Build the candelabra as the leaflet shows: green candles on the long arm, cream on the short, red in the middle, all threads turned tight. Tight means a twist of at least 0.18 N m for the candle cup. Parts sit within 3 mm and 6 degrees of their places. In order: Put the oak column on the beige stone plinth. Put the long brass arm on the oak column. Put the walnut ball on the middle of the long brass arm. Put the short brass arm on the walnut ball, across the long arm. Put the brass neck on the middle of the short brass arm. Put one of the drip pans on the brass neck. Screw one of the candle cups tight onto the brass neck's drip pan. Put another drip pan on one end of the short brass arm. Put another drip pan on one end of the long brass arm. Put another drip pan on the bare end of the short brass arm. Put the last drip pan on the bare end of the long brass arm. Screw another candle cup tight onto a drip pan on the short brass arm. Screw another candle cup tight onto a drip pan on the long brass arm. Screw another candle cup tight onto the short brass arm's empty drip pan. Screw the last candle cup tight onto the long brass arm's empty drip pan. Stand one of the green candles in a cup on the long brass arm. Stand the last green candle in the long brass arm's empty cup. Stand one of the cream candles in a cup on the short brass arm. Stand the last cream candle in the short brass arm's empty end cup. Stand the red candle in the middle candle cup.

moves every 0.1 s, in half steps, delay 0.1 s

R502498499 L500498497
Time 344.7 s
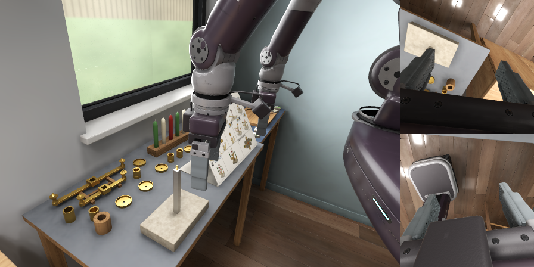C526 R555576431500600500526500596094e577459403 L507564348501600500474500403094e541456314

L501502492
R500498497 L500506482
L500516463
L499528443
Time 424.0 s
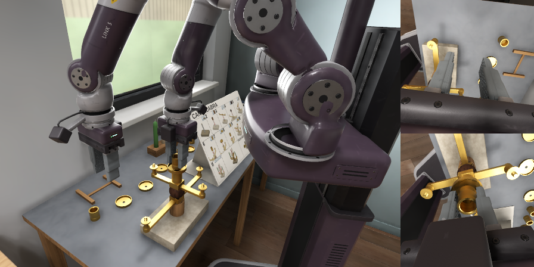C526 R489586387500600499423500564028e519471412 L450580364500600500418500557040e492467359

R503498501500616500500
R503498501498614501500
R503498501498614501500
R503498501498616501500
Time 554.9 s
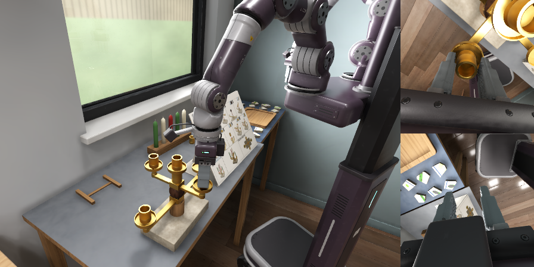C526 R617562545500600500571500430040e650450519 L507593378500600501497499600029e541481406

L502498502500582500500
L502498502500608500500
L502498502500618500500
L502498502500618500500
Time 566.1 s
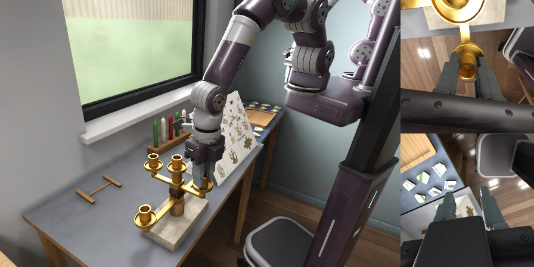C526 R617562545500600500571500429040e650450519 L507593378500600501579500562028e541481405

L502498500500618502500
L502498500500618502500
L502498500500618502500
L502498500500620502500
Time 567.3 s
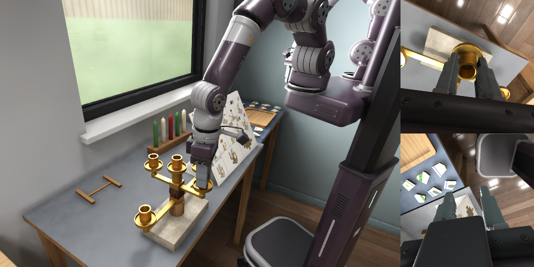C526 R617562545500600500571500430040e650450519 L507593378500600500464500407028e541482406

L502498502500620500500
L502496502500616500500
L502498502500600500500
L502498502500576500500
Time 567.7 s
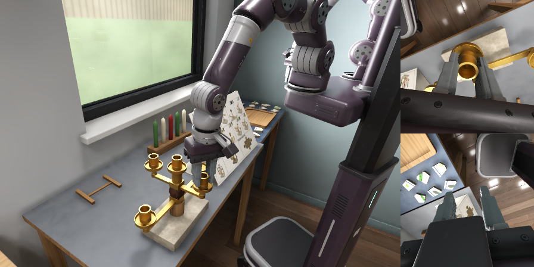C526 R617562545500600500571500430040e650450519 L507593378500600500406500465029e541482406

L502498502500544500500
hold
hold
hold
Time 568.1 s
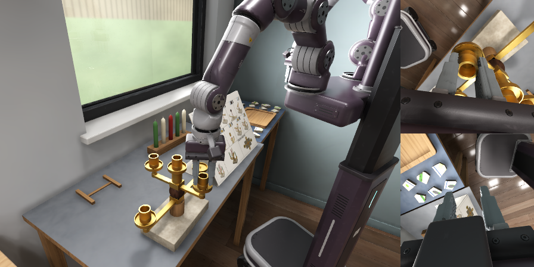C526 R617562545500600500571500429040e650450519 L507593378500600500400500499028e541482406

L502498502500504500512
hold
hold
L502498500
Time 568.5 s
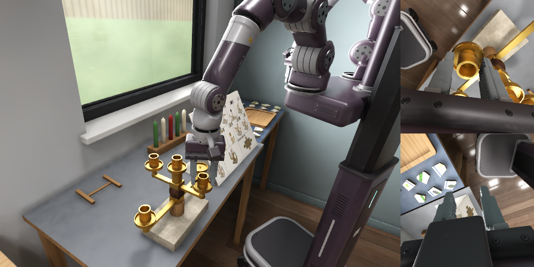C526 R617562545500600500571500429040e650450519 L507593378500600500400500500040e541482406

L502480500
L502450500
L502420502500496502504
L503400505500492500500
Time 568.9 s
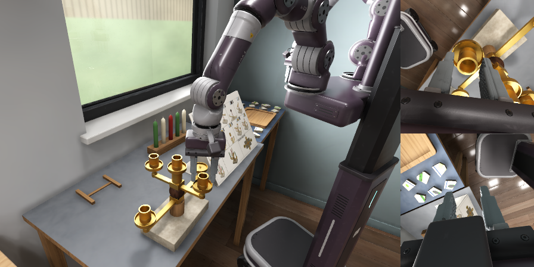C526 R617562545500600500571500430040e650450519 L507589378500600500400500501040e542478407

L499404518500488500500
L489426539502486498500
L480454566502486498500
L472478590500486498500
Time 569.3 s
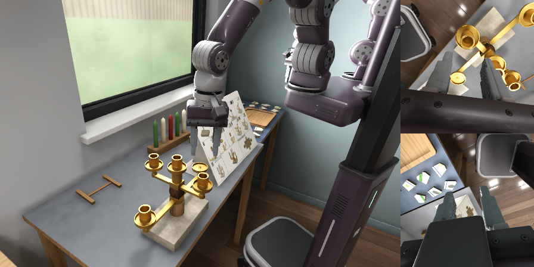C526 R617562545500600500571500429040e650450519 L506571382499600500400499493044e547467413

L469494606500488500500
L468498610502488500500
L468498610502486500500
L468498610502486500500
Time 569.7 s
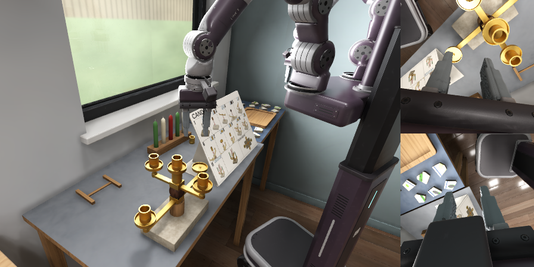C526 R617562545500600500571500430040e650450518 L499568402500600500401500484044e545463424

L468498610502486500500
L468498610502488500500
L468500610502488500500
L468500610502486500500
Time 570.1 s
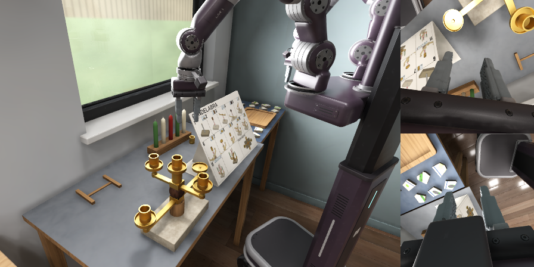C526 R617562545500600500571500430040e650450518 L492568425500600500403500474044e541462436

L466498610502486500500
L466498610502488500500
L468498610502488500500
L468498610502486502500
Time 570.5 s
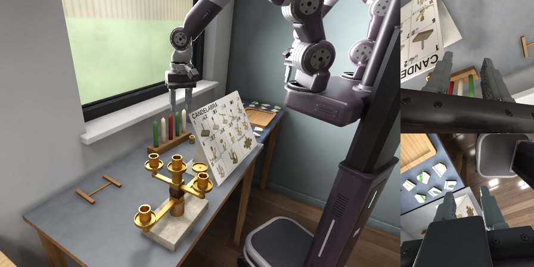C526 R617562545500600500571500430040e650450518 L485568447501600500406500465044e537464448

L470500610502486502500
L473504609502486500500
L478510602502488500500
L487520595502488502500
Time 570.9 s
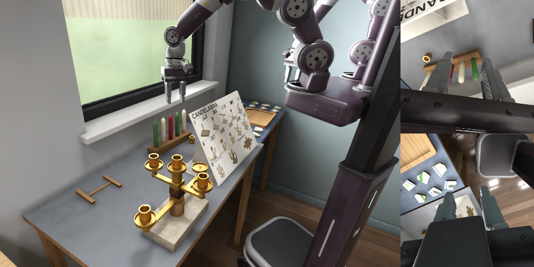C526 R617562545500600500571500430040e650450518 L479569470501600499410500456044e533469459

L496532589502486502500
L508546581502486500500
L518560572502488500500
L529572566502488502500
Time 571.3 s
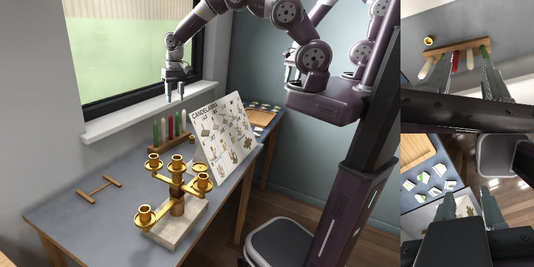C526 R617562545500600500571500430040e650450518 L477575489501600499415500447044e530477470

L536580561502486502500
L541586556502486500500
L543590554502488500500
L543590554502488500500
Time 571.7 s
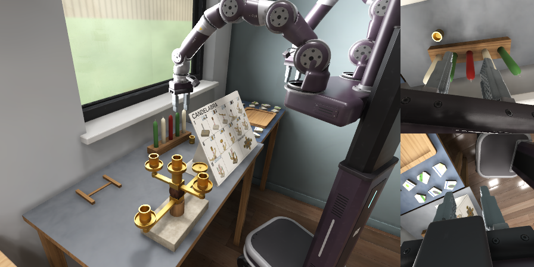C526 R617562545500600500571500430040e650450518 L484592501501600499420500440044e529487479

L543590554502486500500
L543590554502486502500
Re500502502 L539588545502488502500e501566543
L529584532502492500500
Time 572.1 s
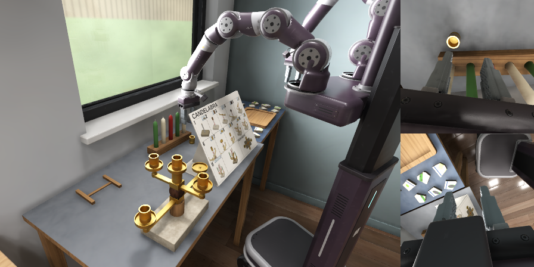C526 R617562545500600500571500430040e650450518 L492611513501600500426500432044e529500488

L517564517502496500500
L509532508
hold
hold
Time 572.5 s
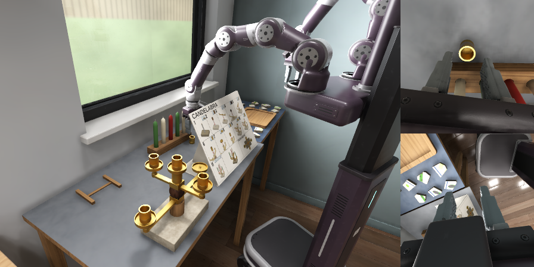C526 R617562545500600500571500430040e650450518 L496624517501600500429500429044e529511493

L502514498
L502534498
L502546498
L502546500
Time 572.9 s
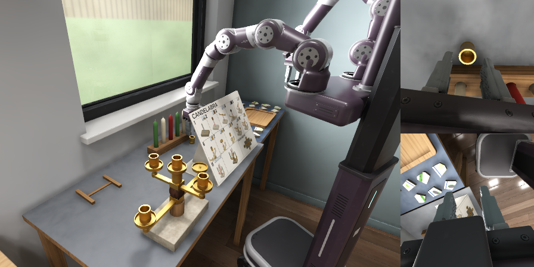C526 R617562545500600500571500430040e650450518 L496628517501600500429500429044e529514493

L502538500
L502524498
L502510498
L502502500502500502460
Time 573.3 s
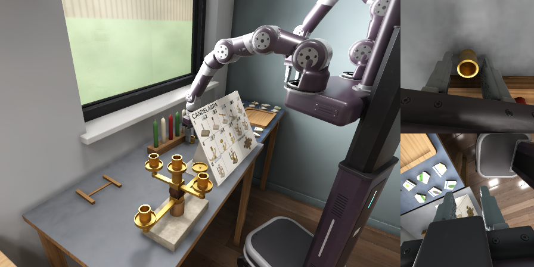C526 R617562545500600500571500430040e650450518 L496636517501600500429500429044e529522493

L502500500502500502460
L502498498500500500467
hold
L500494498
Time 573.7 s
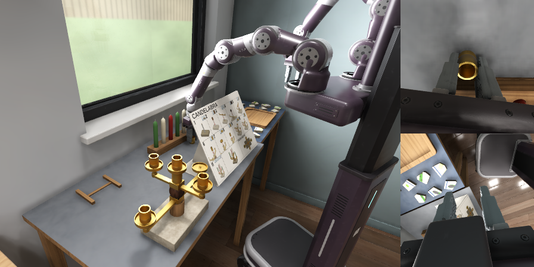C526 R617562545500600500571500430040e650450518 L496637517500600500429500429028e529522493

L499470496500496500500
L495444485500486500500
L484438454500456500500
L471448422500428500500
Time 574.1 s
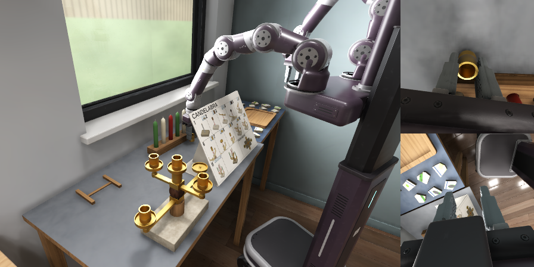C526 R617562545500600500571500430040e650450518 L495631516500600501432500426028e528517492

L464456404500412500500
L461460398500408498500
L461460398498406498500
L461458400498406500500
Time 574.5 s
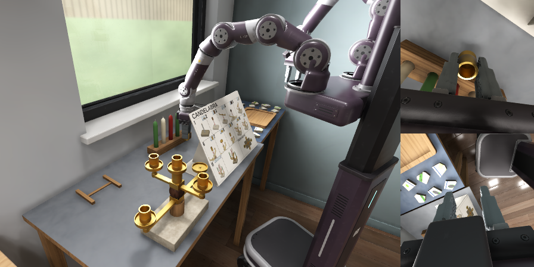C526 R617562545500600500571500430040e650450518 L488622498500600501484501401028e523506480

L461458400498406500500
L461458398500406500500
L461460398500406500500
L461458398498406500500
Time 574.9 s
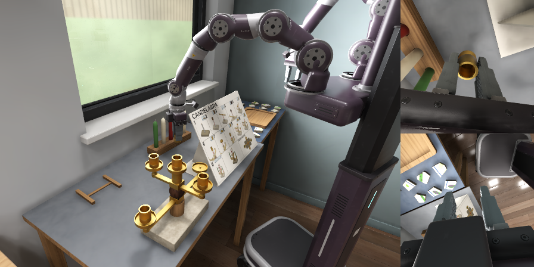C526 R617562545500600500571500429040e650450518 L480614477500600501550501413028e519500466

L461458398498406500500
L463458400498406500500
L474462404498406502500
L488466408498406502500
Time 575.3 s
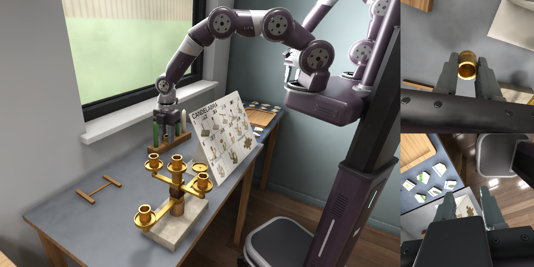C526 R617562545500600500571500429040e650450518 L471606456500600501593500464028e517497452

L507470416500404500500
L526474423500406500500
L547480431500406500500
L566486439500406500500
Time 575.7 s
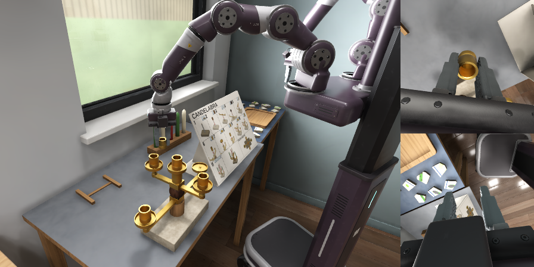C526 R617562545500600500571500429040e650450518 L471600439500600501595500532028e519492442

L585492446500408500500
L598494452498408498500
L605496456500406498500
L605500456500408498500
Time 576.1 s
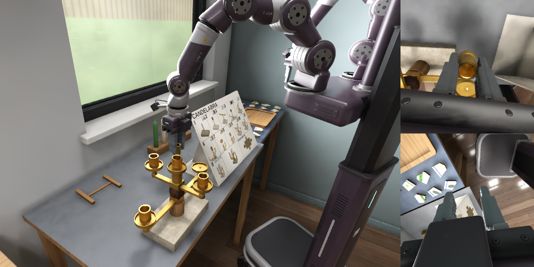C526 R617562545500600500571500429040e650450519 L487599427499600501553500585028e526483434

L596508460500420498500
L579514469500434498500
L546512484500462498500
L517504495498486498500
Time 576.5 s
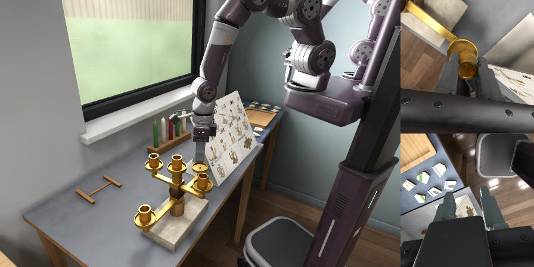C526 R617562545500600500571500430040e650450518 L507600419499600501496499600028e533479427

hold
hold
L490502500500494500500
L482506497500486500500
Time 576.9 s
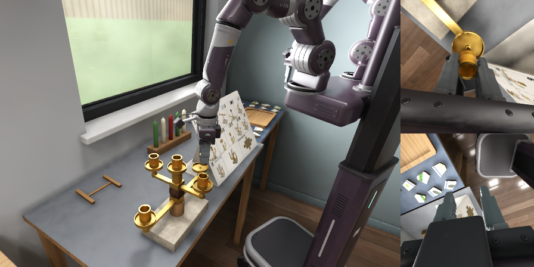C526 R617562545500600500571500430040e650450518 L508601418500600500490500600028e533479426

L486512498
L496514499
L502510500
L502504500500504502500
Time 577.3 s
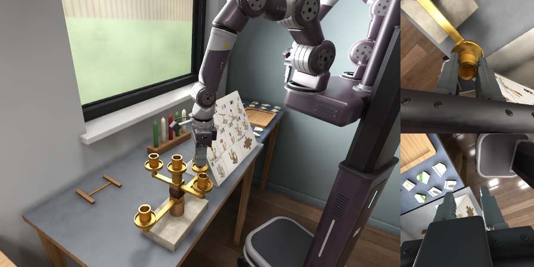C526 R617562545500600500571500430040e650450518 L505604418500600500484500599028e531482426

L502500500500526502500
L502498500500552500500
L502498500500582502500
L500498500500602502500
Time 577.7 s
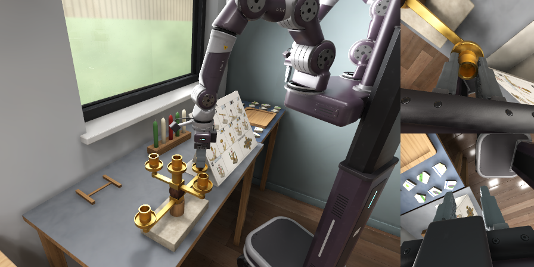C526 R617562545500600500571500429040e650450518 L506605418500600500503500600028e530483426

L500498500500612502500
L500498500500614502500
L500498500500616502500
L500498500500616502500
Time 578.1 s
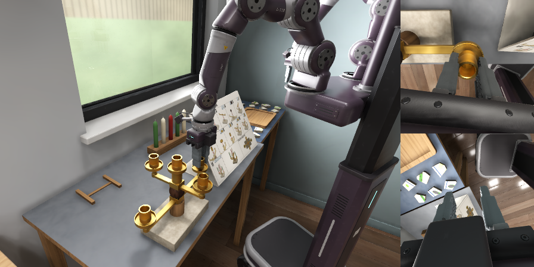C526 R617562545500600500571500430040e650450518 L506605417500600500572500569028e530483426

L500498500500614502500
L500498500500614500500
L500498500500616500500
L500498502500616502500
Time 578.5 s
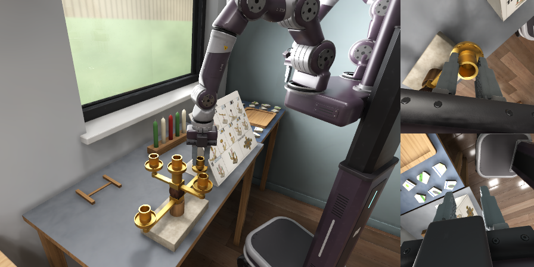C526 R617562545500600500571500430040e650450518 L506605417500600500600500492028e530483426

L500498502500614502500
L500498502500614500500
L500498502500616502500
L502498502500616502500
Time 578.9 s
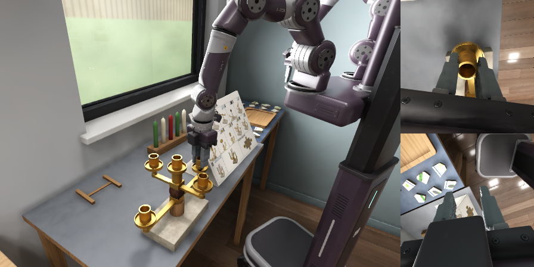C526 R617562545500600500571500430040e650450518 L505605418500600500560500420028e530483426

L502498502500616502500
L502498502500614502500
L502498502500614502500
L502498502500614502500
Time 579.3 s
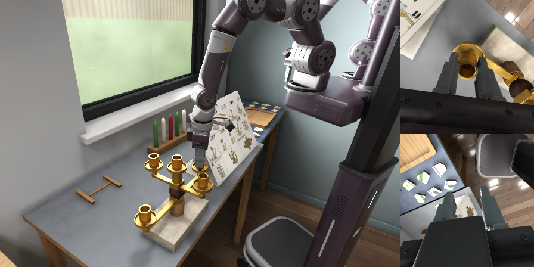C526 R617562545500600500571500430040e650450518 L505605418500600500480500402028e531483426

L502498500500616502500
L502498500500616502500
L502498500500616502500
L502498500500614502500
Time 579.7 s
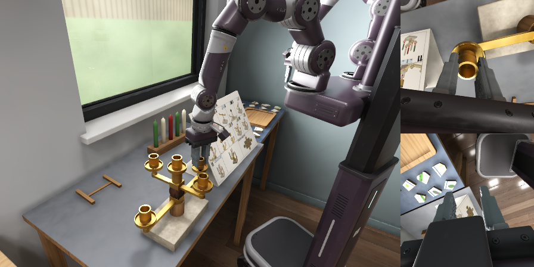C526 R617562545500600500571500429040e650450518 L505605418500600500414500449028e531483426

L502498500500614502500
L502498500500614502500
L502496500500616502500
L502496500500612502500
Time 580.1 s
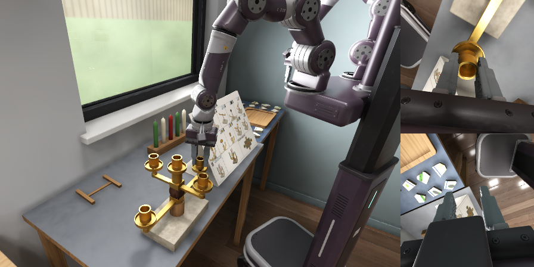C526 R617562545500600500571500430040e650450518 L505605418500600500405500530028e531483426

L502496500500594502500
L502496500500570502500
L502496500500540502500
hold
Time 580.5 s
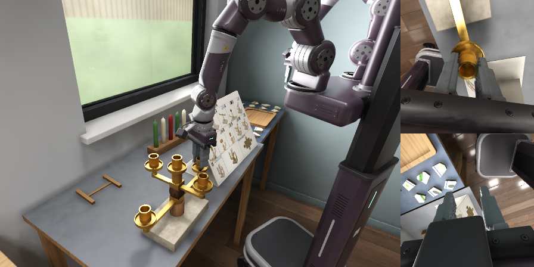C526 R617562545500600500571500430040e650450518 L506605418500600500445500584028e531483426

hold
hold
L502498500500474500510
L502498500500446500508
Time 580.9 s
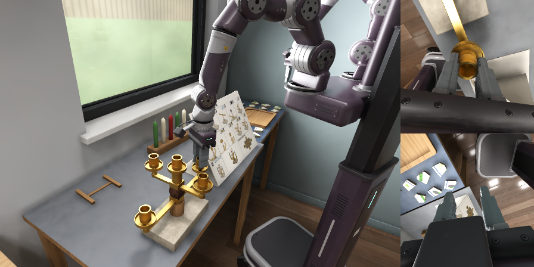C526 R617562545500600500571500429040e650450518 L506605418500600500451500587028e531483426

L502500500500418500500
L500498500500396502500
L502498500500386500500
L502498502500386500500
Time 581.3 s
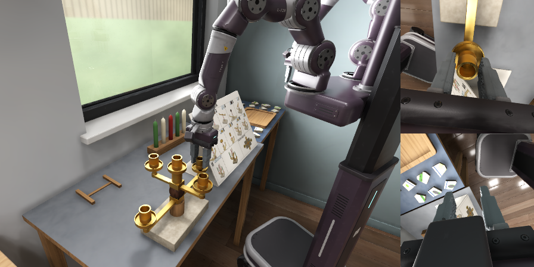C526 R617562545500600500571500430040e650450518 L505605418500600500412500548036e531483426

L502498500500386500500
L502498500500384500500
L502498500500384500500
L502498500500386500500
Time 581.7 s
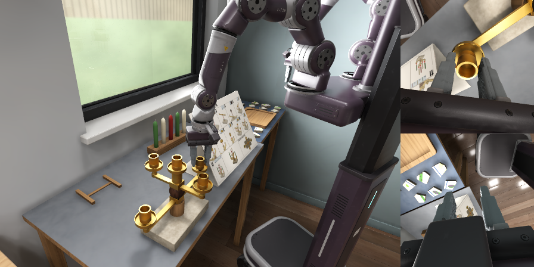C526 R617562545500600500571500430040e650450518 L505605418500600500406500467036e531483426

L502498500502386500500
L502498500502384500500
L502498500500384500500
L502498500500386500500
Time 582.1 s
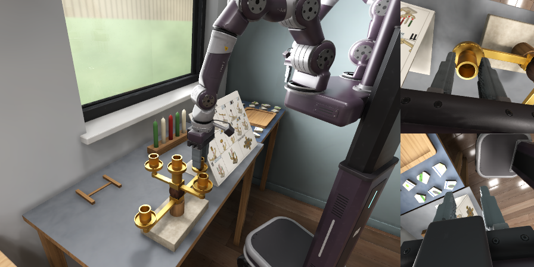C526 R617562545500600500571500430040e650450518 L505605418500600501462501407036e531483426

L502498500500386500500
L502498500500384500500
L502498500500384500500
L502498500502386500500
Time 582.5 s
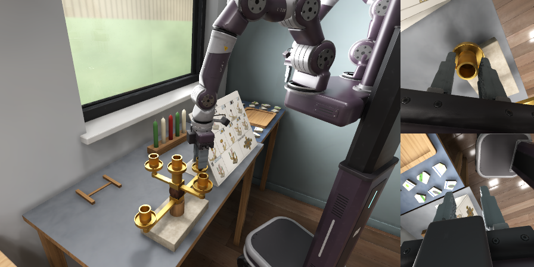C526 R617562545500600500571500430040e650450518 L505605418500600500544500410036e531483426

L502498500502386500500
L502498500500386500500
L502498500500384500500
L502498500500384500500
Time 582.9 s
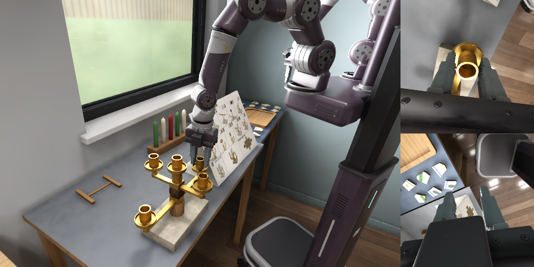C526 R617562545500600500571500430040e650450518 L505605418500600500596500473036e531483426

L502498500500384500500
L502498500500386500500
L502498500500386500500
L502498500500388500500
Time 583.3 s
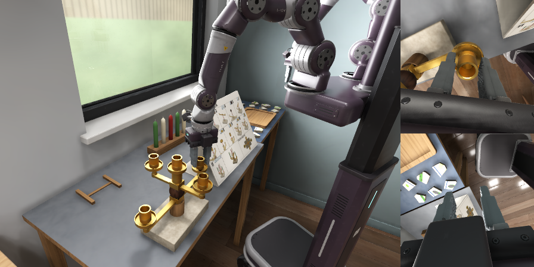C526 R617562545500600500571500430040e650450518 L505605418500600500584500554036e531483426

L502498500500406500500
L502498500500434502483
L502498500500488502500
L502498500500540500500
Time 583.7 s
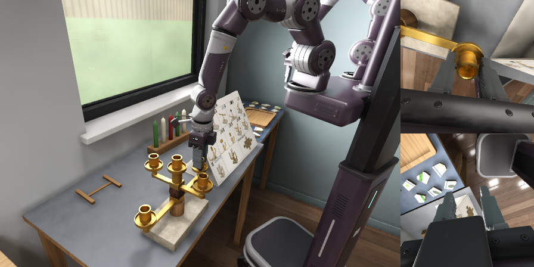C526 R617562545500600500571500430040e650450518 L505605418500600501532500595034e531483426

L502498500500584500500
L502498500500608500500
L502498500500618500500
L502498500500618500500
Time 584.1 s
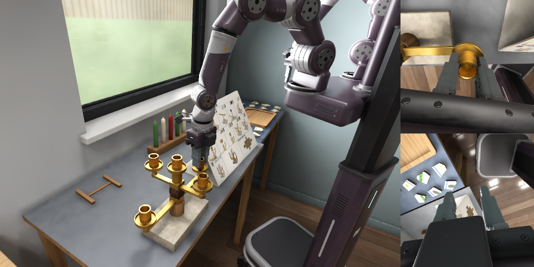C526 R617562545500600500571500430040e650450518 L505605418500600501574500567028e531483426

L502498500500618502500
L502498500500618502500
L502498500500620502500
L502498500500620502500
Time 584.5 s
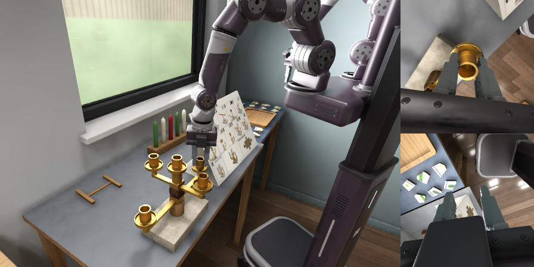C526 R617562545500600500571500430040e650450518 L505605418500600501599500487028e531484426

L502498500500618502500
L502498500500618502500
L502498500500618502500
L502498500500618502500
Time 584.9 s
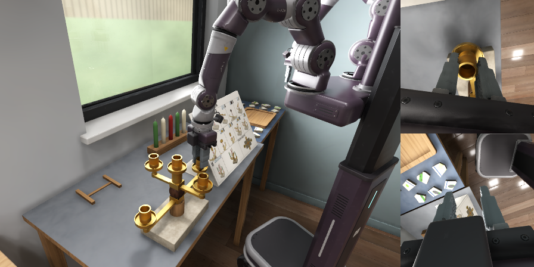C526 R617562545500600500571500430040e650450518 L506606418500600501554500416028e531484426

L502498502500618502500
L502498502500620502500
L502498502500620502500
L502498502500618500500
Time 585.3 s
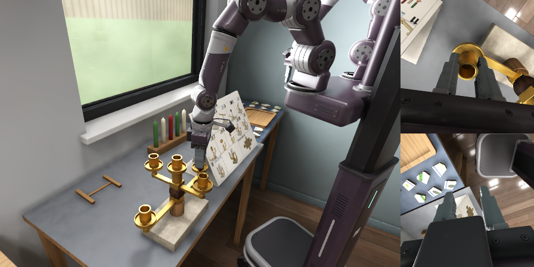C526 R617562545500600500571500430040e650450518 L506606418500600500471500404028e531484426

L502498502500618500500
L502498502500618500500
L502498502500618500500
L502498502500616500500
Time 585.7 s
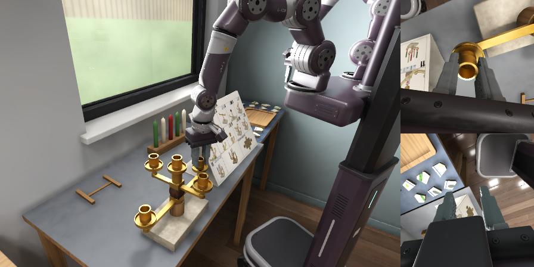C526 R617562545500600500571500430040e650450518 L505606418500600500408500460028e531484426

L502498502500598500500
L502498500500574500500
L502498500500540500500
hold
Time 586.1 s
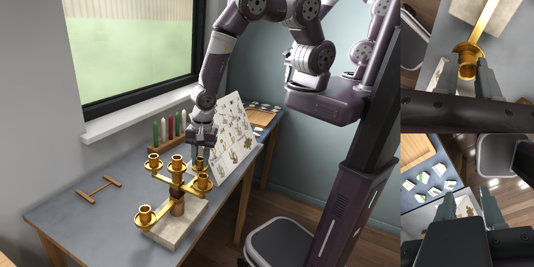C526 R617562545500600500571500430040e650450518 L505606418500600500405500530028e531484426

hold
L502498502500474500510
L502498502500444500508
L502498500500414500500
